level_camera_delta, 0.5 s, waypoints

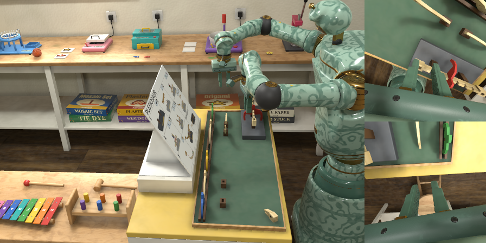R 160 777 1720, 1 100 0, -100 1 -5, 24. L 235 777 1461, -1 100 0, -13 0 99, 24. Base. Camera 927, -3 49 87, 100 5 0

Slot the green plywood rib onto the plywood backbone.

R440539430500519501500 L438508369500456499500 B500500500
